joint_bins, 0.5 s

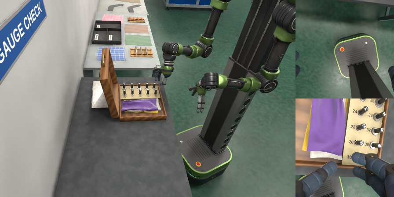R joints -11 1 112 19 -94 107, 498 -150 214, 18 -31 -93, -12 -95 29, 21, tips 0 -20 146, 12 19 146, -12 19 147. L joints -17 -14 116 41 -100 94, 340 65 160, 2 -2 -100, -35 -94 1, 126, tips 0 75 145, 12 -74 147, -12 -74 146. Torso joints 841. Base. Camera 1111 747 1015, -39 -64 -66, -88 46 7

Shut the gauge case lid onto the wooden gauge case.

121 133 134 105 107 77 43 128 128 128 128 128 128 128 128 128 170 123 132 129 107 91 255 128 128 128 128 128 128 128 128 128 128 128 128 128
